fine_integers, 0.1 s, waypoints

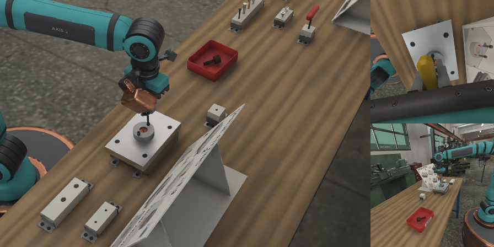R 452 367 149, 0 0 -100, 93 36 0, 18. Camera 1228 -81 1041, -55 41 -73, 58 81 2
45220,36692,14890,17758,25896,-21,1773

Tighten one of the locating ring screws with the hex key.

45288,36661,15394,16906,26463,-43,103
